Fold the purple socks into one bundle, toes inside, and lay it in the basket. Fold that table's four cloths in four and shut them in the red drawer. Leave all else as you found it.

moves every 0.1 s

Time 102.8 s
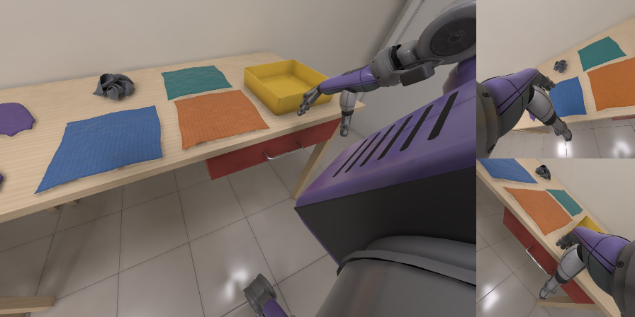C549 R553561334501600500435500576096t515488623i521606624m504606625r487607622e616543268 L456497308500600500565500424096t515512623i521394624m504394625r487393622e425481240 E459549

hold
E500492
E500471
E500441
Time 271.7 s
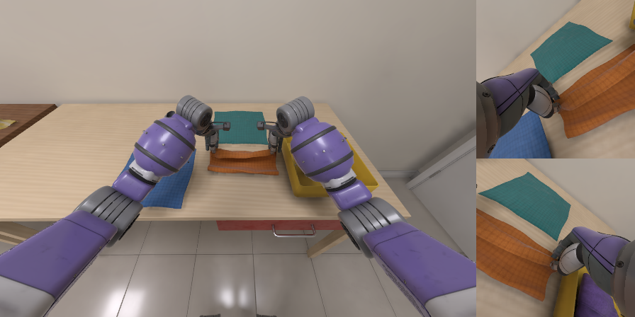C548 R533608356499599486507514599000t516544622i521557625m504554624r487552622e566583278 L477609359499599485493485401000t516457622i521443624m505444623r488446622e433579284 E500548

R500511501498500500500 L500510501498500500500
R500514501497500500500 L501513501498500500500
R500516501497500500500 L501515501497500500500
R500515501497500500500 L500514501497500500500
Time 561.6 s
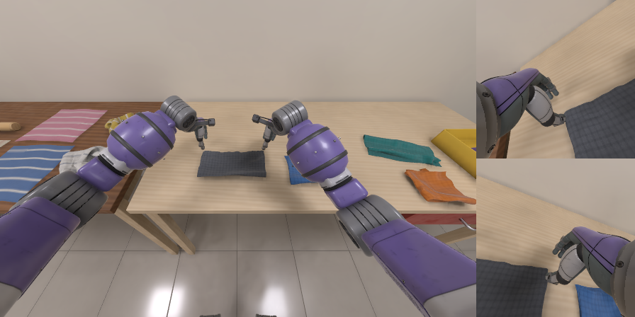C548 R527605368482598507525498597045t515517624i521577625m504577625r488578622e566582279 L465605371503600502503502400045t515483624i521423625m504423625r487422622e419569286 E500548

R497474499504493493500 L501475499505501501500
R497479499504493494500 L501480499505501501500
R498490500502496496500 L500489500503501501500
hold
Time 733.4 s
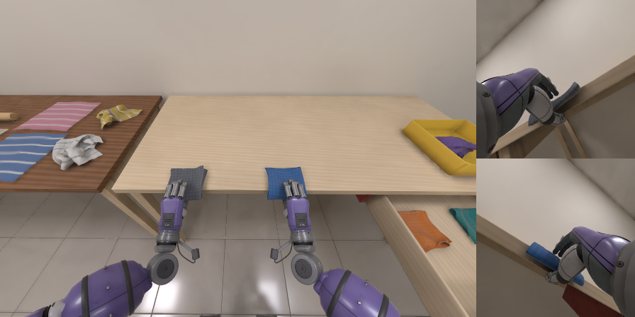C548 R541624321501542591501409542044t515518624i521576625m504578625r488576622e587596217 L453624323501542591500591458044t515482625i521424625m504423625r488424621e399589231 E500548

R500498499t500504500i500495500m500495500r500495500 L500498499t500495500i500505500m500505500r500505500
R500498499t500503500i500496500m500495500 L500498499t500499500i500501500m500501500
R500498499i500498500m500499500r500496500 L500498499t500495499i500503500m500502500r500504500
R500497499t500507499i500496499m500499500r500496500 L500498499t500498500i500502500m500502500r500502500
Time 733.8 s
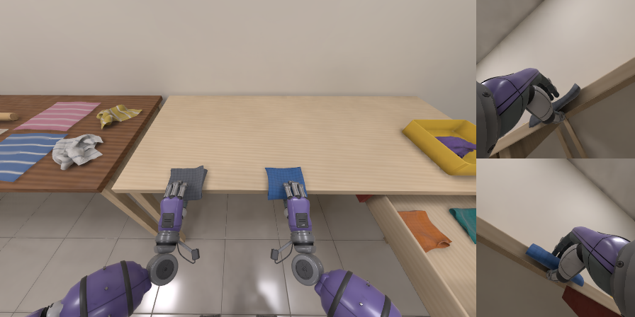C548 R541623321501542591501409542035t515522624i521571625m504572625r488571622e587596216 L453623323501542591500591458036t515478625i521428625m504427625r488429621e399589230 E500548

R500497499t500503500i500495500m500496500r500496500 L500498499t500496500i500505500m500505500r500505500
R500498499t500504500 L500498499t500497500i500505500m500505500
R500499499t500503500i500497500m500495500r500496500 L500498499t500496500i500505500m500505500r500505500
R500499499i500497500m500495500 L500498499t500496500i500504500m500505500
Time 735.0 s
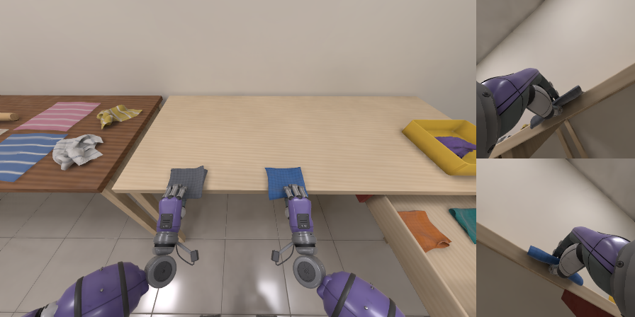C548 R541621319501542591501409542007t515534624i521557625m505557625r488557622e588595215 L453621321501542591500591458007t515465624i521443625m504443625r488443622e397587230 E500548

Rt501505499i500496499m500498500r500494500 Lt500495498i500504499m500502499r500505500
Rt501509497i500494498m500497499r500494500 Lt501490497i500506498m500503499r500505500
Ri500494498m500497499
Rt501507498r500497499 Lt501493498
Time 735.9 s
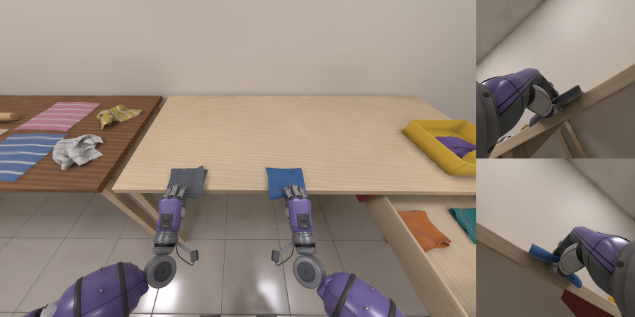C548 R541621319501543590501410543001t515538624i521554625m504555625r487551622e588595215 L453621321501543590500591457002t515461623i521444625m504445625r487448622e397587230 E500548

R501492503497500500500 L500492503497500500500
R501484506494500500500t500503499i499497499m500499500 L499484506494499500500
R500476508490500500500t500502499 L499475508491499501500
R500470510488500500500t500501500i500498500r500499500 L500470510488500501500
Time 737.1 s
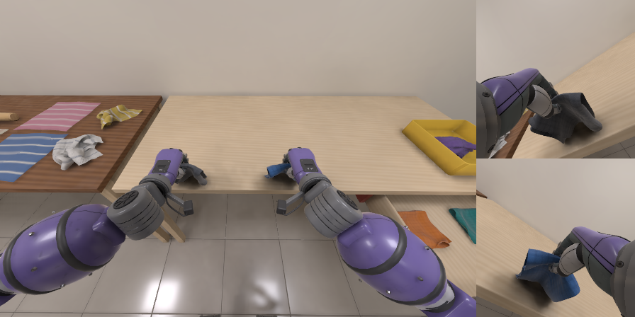C548 R538595329501585553501447585003t515536625i521554626m504554625r487549622e594590236 L458595330500585553499553415002t515462624i521445625m504445625r487449622e390576246 E500548

R490484504484500500500e491496540 L513484503484501500500r500501499
R488484502484500500500 L516484502484500500500t500496499i500503499
R485485501484500500500 L518485501483500500500t500497499
R484487500484500500500 L518487500484500500500t500498500i500502500r500501500e522498537
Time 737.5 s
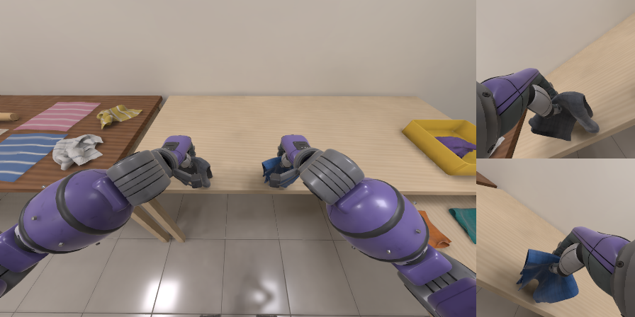C548 R532589329501595532501468595003t515536625i521553626m504554625r487548622e588589253 L465589330500595532499532405002t515462624i521445625m504445625r487449621e397576260 E500548

R486489499487500500500 L516490499487500500500t500499500
R490492499490500500500 L512492499491500500500
R495496499 L506496499495500500500r500501500
hold
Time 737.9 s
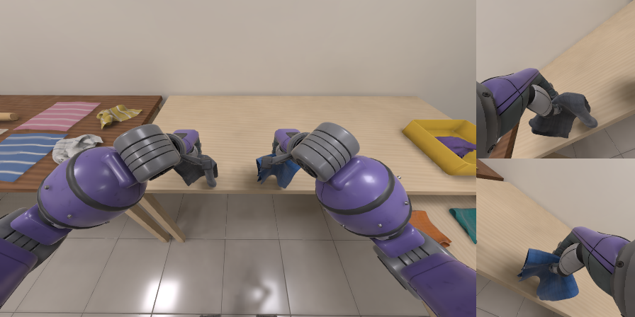C548 R528586328501598521501479598003t515536625i521553626m504554625r487548622e581588263 L469586329499598520499520402003t515463624i521445626m504445625r487450622e404575270 E500548

hold
L500500500t500499500
hold
hold
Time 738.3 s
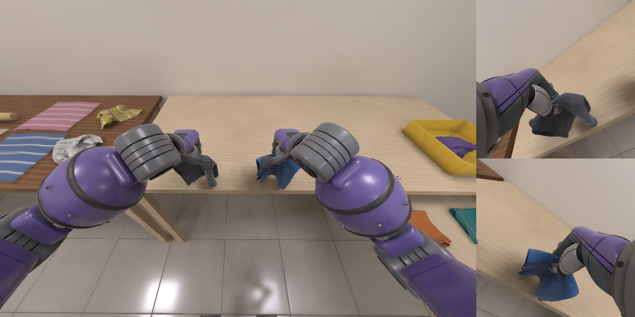C548 R528586328501598521501479598003t515536625i521553626m504554625r487548622e581588263 L469586329500598520499520402003t515463625i521445626m504445625r487450622e404575270 E500548

Lr500501500
hold
hold
hold
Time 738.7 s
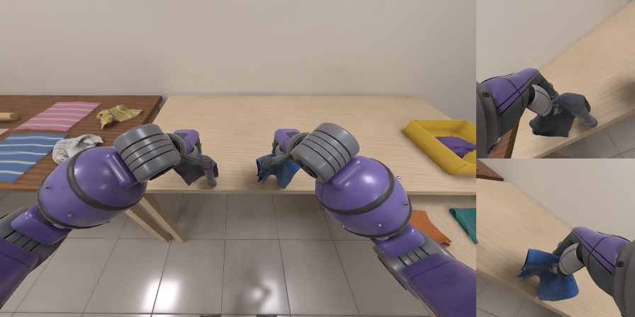C548 R528586328501598521501479598003t515536625i521553626m504554625r487548622e581588263 L469586329500598520499520402003t515463625i521445626m504445625r487451622e404575270 E500548

hold
hold
hold
hold
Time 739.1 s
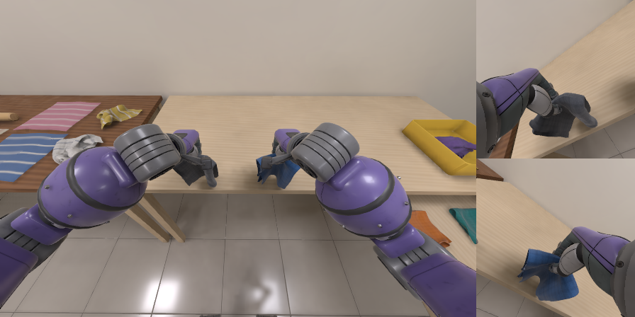C548 R528586328501598521501479598003t515536625i521553626m504554625r487548622e581588263 L469586329500598520499520402003t515463625i521445626m504445625r487451622e404575270 E500548

hold
hold
hold
B499498500
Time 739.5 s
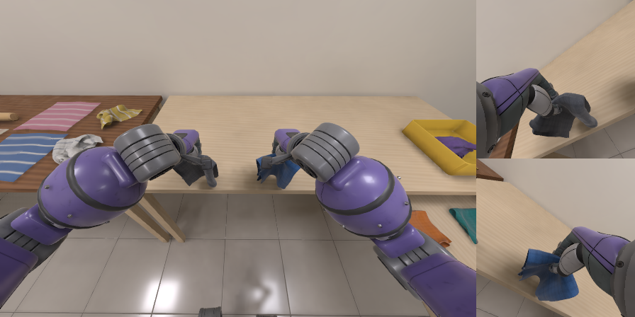C548 R528586328501598521501479598003t515536625i521553626m504554625r487548622e581588263 L469586329500598520499520402003t515463625i521445626m504445625r487451622e404575270 E500548

B498496500
B497494500
B496492500
B496490500
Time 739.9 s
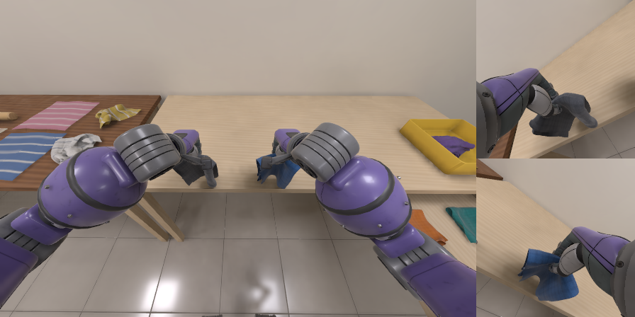C548 R529586328501598521501479598003t515536625i521553626m504554625r487548622e581588263 L469586329500598520499520402003t515463625i521445626m504445625r487451622e404575270 E500548

B495489500
B494487500
B493485500
B492483500
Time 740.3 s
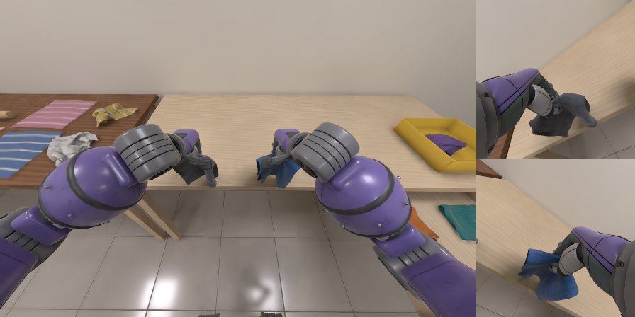C548 R529586328501598521501479598003t515536625i521553626m504554625r487548622e581588264 L469586329500598520499520402003t515463625i521445626m504445625r487451622e404575271 E500548

B492482500
B491480501
B490479501
B489477500
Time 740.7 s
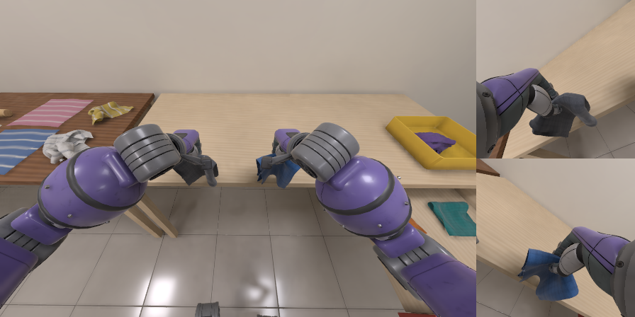C548 R529586328501598521501479598003t515536625i521553626m504554625r487548622e580588264 L469586329500598520499520402003t515463625i521445626m504445625r487451622e403575271 E500548

B489476500
B488474500
B487472500
B486471500
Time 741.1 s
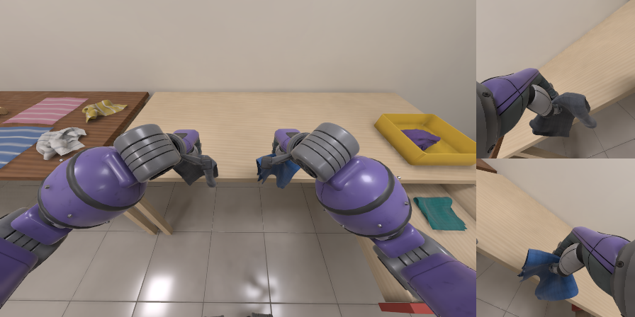C548 R529586328501598521501479598003t515536625i521553626m504554625r487548622e580588264 L469586329500598520499520402003t515463625i521445626m504445625r487451622e403575271 E500548

B486470501
B486469501
R500500501 B485468500
B484467500
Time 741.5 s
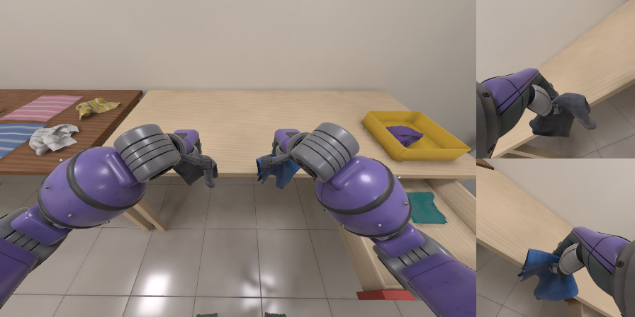C548 R529586328501598521501479598003t515536625i521553626m504554625r487548622e580588264 L469586329500598520499520402003t515463625i521445626m504445625r487451622e402575271 E500548

B484466500
B484464500
B483464500
B482463501
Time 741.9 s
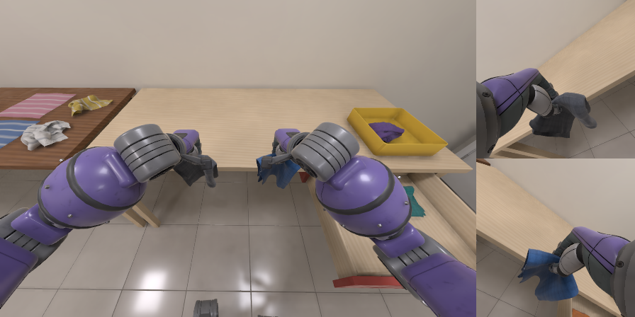C548 R529586328500598521501479598003t515536625i521553626m504554625r487548622e579588264 L469586329500598520499520402003t515463625i521445626m504445625r487451622e402575271 E500548

B482462501
B482461501
B482460500
B482460500
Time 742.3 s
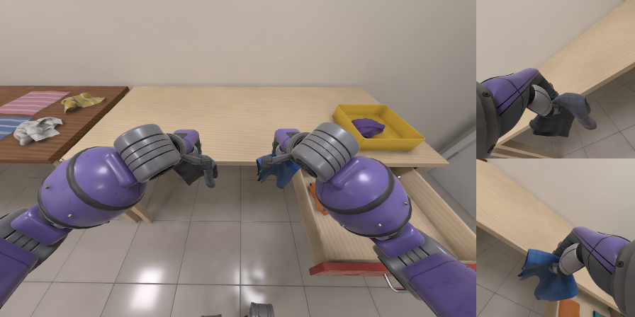C548 R529586328501598521501479598003t515536625i521553626m504554625r487548622e581588263 L469586329500598520499520402003t515463625i521445626m504446625r487451622e404575270 E500548

B481460500
B481459501
B481459501
B481459500
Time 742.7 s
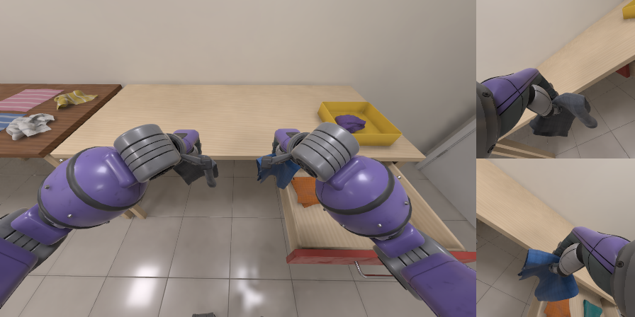C548 R528586328500598521501479598003t515536625i521553626m504554625r487548622e579588265 L469586329499598521499521402003t515463625i521445626m504445625r487451622e402575271 E500548

B481459500
B480458500
B480458501
B481459501
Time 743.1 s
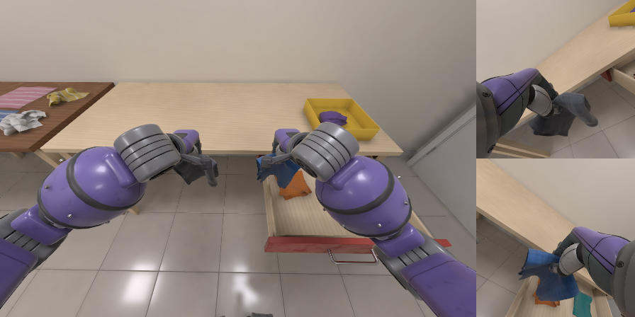C548 R528586328500598521501479598003t515536625i521553626m504554625r487548622e579588265 L469586329499598521499521402003t515463625i521445626m504446625r487451622e402575271 E500548

B482459500
B481459500
B481460500
B481460501
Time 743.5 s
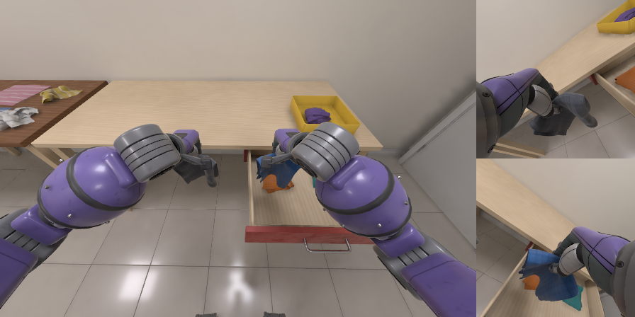C548 R528586328500598521501479598003t515536625i521553626m504554625r487548622e579588265 L469586329500598521499521402003t515463625i521445626m504446625r487451622e402575271 E500548

B482460501
B482461500
B482462500
B482463500
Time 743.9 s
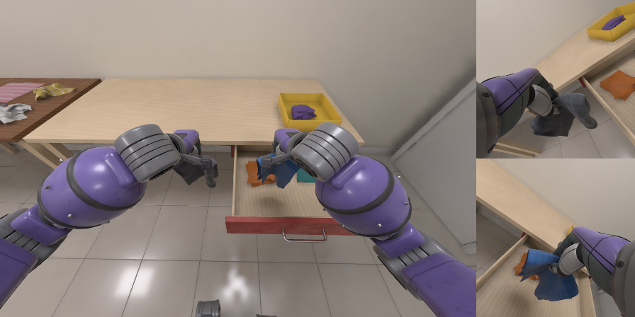C548 R528586328500598521501479598003t515536625i521553626m504554625r487548622e579588264 L469586329500598520499520402003t515463625i521445626m504446625r487451622e402575271 E500548

B483464501
B484464501
B485466500
B485467500
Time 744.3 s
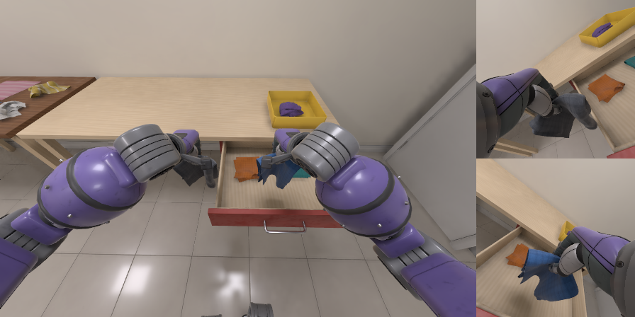C548 R528586328500598521501479598003t515536625i521553626m504554625r487548622e579588264 L469586329500598520499520402003t515463625i521445626m504445625r487451622e402575271 E500548

B485468500
B485469500
B486470500
B487472501
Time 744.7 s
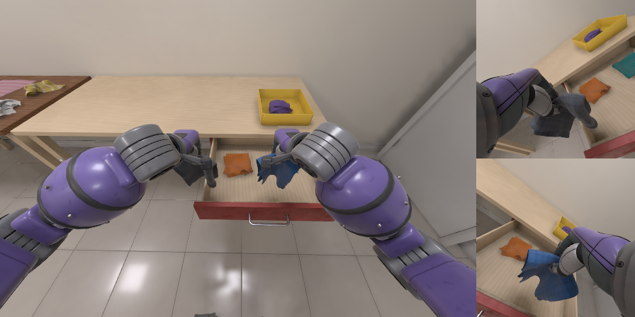C548 R528586328500598521501479598003t515536625i521553626m504554625r487548622e580588264 L469586329500598521499521402003t515463625i521445626m504445625r487451622e403575271 E500548

B487473501
B488474500
B489475500
B489477500
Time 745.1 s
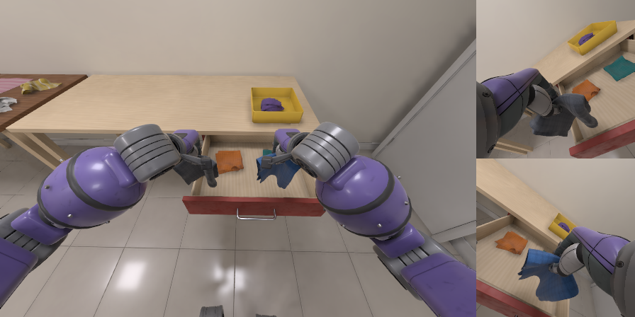C548 R529586328501598521501479598003t515536625i521553626m504554625r487548622e581588263 L469586329500598521499521402003t515463625i521445626m504446625r487451622e404575270 E500548

B490480500
B491481500
B492482500
B493484500
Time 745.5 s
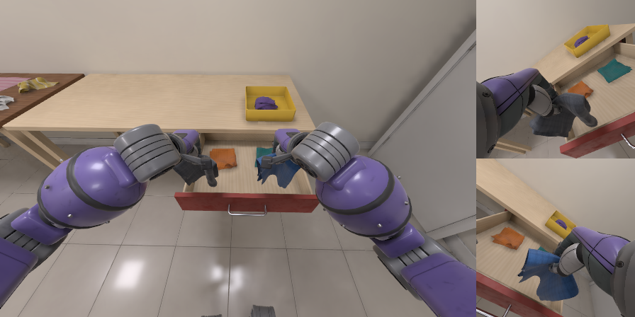C548 R529586328500598521501479598003t515536625i521553626m504554625r487548622e580588264 L469586329500598520499520402003t515463625i521445626m504446625r487451622e403575270 E500548

B493486500
B494487501
B495489501
B496491500
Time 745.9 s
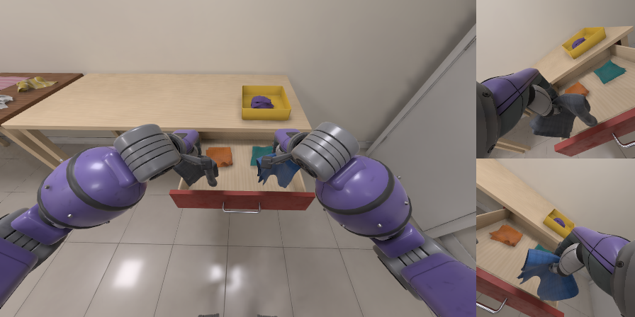C548 R528586328500598521501479598003t515536625i521553626m504554625r487548622e581588264 L469586329500598521499520402003t515463625i521445626m504445625r487451622e404575270 E500548

B497493500
B498495500
B498497500
hold
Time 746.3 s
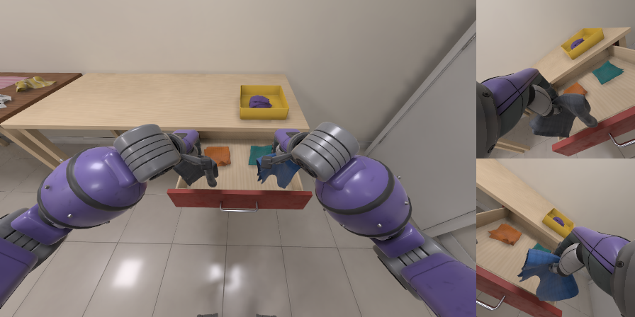C548 R529586328500598521501479598003t515536625i521553626m504554625r487548622e581588263 L469586329500598520499520402003t515463625i521445626m504445625r487451622e404575270 E500548

hold
hold
hold
hold
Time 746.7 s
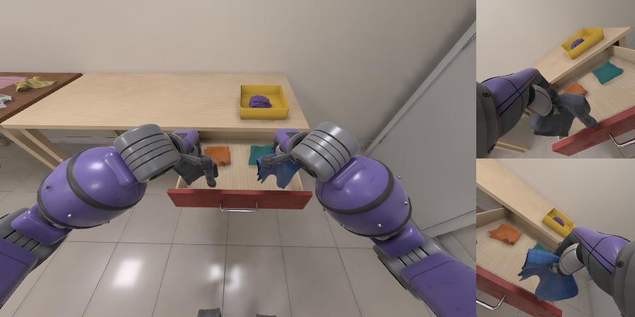C548 R529586328501598521501479598003t515536625i521553626m504554625r487548622e581588263 L469586329500598520499520402003t515463625i521445626m504445625r487451622e404575270 E500548

hold
hold
hold
hold
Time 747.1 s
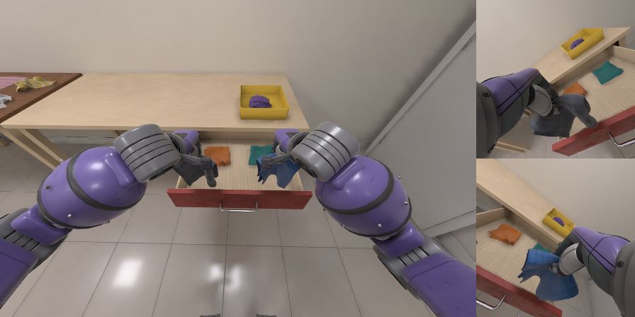C548 R529586328501598521501479598003t515536625i521553626m504554625r487548622e581588263 L469586329500598520499520402003t515463625i521445626m504445625r487451622e404575270 E500548

hold
hold
hold
hold
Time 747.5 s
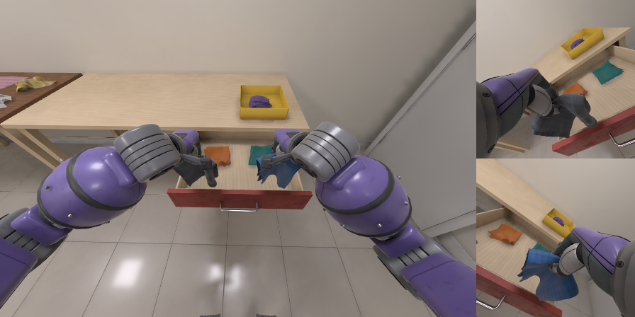C548 R529586328501598521501479598003t515536625i521553626m504554625r487548622e581588263 L469586329500598520499520402003t515463625i521445626m504445625r487451622e404575270 E500548

hold
hold
hold
hold
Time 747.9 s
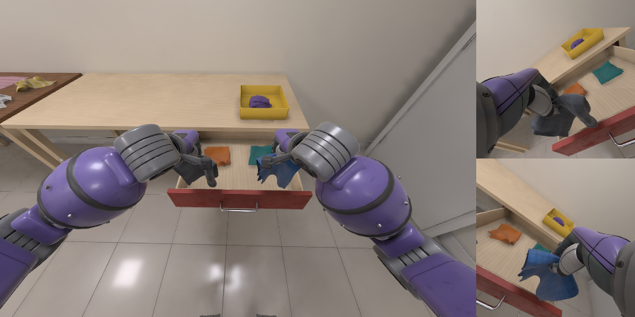C548 R529586328501598521501479598003t515536625i521553626m504554625r487548622e581588263 L469586329500598520499520402003t515463625i521445626m504445625r487451622e404575270 E500548

hold
hold
hold
hold
hold
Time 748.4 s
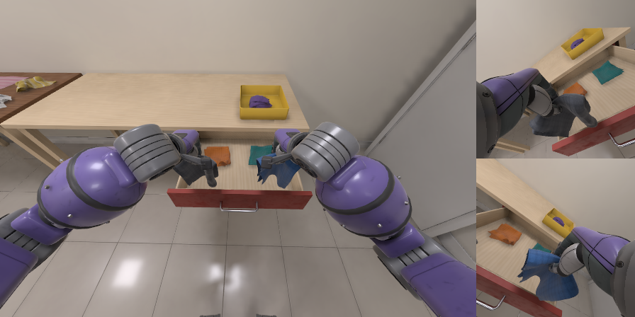C548 R529586328501598521501479598003t515536625i521553626m504554625r487548622e581588263 L469586329500598520499520402003t515463625i521445626m504445625r487451622e404575270 E500548

hold
R501502496498500500500 L501502497498500500500
R502506492497500500500 L501505493497500500500
R503509488495500500500 L502509489495500500500
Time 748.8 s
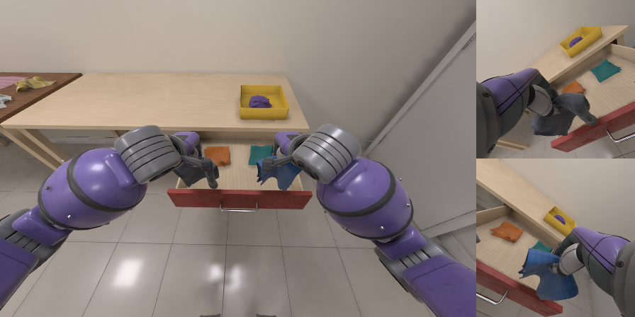C548 R529588326500598518501482598003t515536625i521553626m504554625r487548622e582588262 L469588327500598517499517402003t515463625i521445626m504446625r487451622e404576270 E500548

R504512485493501500500 L502512486493501500500
R504515485492501500500 L502514486492501499500
R503516486492500500500 L501516487492500500500
R501516486492500500500 L501517487492500500500
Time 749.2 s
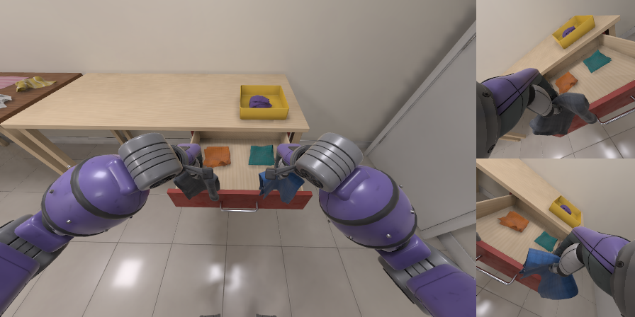C548 R530594319500600506502494600003t515536625i521553626m504554625r487548622e583590259 L470594320500600506498506400003t515463625i521445626m504446625r487451622e405578268 E500548

R501517487492500500500 L501517487493500500500
R500519489492500500500 L500519488493500500500
R500519492493500500500 L500519491492500500500
R499521496493500500500 L500521496492500500500
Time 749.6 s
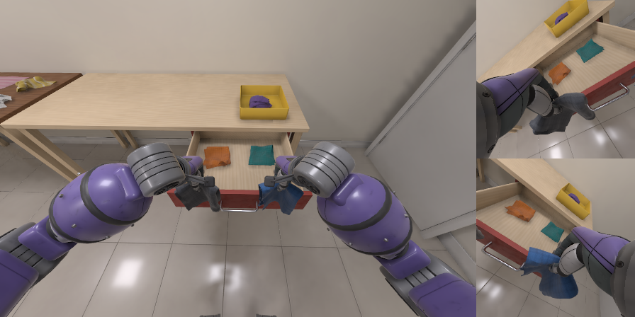C548 R530601315500600497502503600003t515536625i521553626m504554625r487548622e583592255 L470601316500600496498496400003t515463625i521445626m504446625r487451622e405580265 E500548

R499522501493500500500 L500522502494500500500
R500519507495500500500 L500519507495500500500
R500514512496500500500 L500514512496500500500
R500510518497500500500 L500510518497500500500e504497508
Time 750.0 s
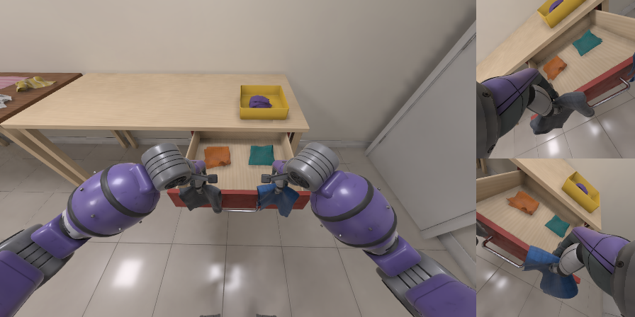C548 R530609317500599488502512599003t515536625i521553626m504554625r487548622e581592255 L470609318500599488498488401003t515463625i521445626m504446625r487451622e406581265 E500548

R500509522498500500500 L500509522498500500500
R500509522498500500500 L500509522498500500500
R500510521498500500500 L500511521498500500500
R501511520498500500500 L500511520
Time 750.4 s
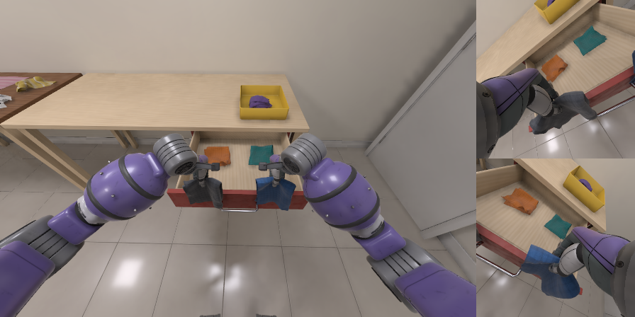C548 R530614327500599484502516599003t515536625i521553626m504554625r487548622e578592260 L470614328499599484498484401003t515463625i521445626m504446625r487451622e409581269 E500548

R500512519 L500511519499500500500
R500512518499500500500 L500512518498500500500
R500513518499500500500 L500513518
R500514517499500500500 L500514517499500500500
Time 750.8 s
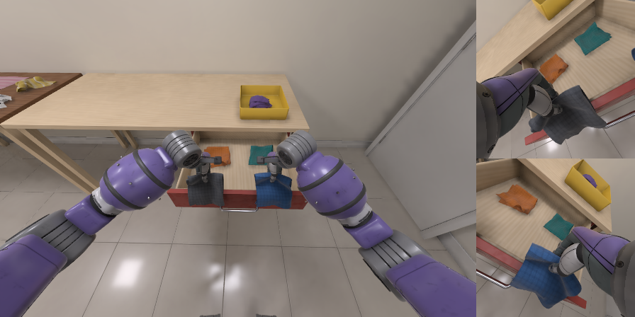C548 R531619334500598482502518598003t515536625i521553626m504554625r487548622e575591263 L471619335499598482498482402003t515463625i521445626m504446625r487451622e413581272 E500548

R500515516499500500500 L500516516498500500500
R500516515498500500500 L500516515
R500516515 L500516515499500500500
R500517515 L500516515
